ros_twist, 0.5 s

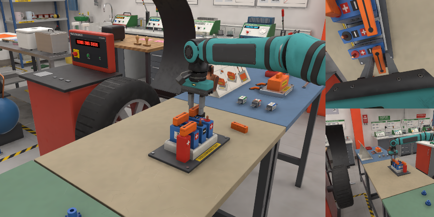R 696 -51 117, 0 0 -100, 96 27 0, 32. Camera -43 648 528, 75 -55 -37, -59 -81 0

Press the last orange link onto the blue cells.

twist: {linear: {x: -0.012, y: -0.038, z: 0.091}, angular: {x: 0.00, y: 0.00, z: 0.26}}
gripper: {position: 0.032}
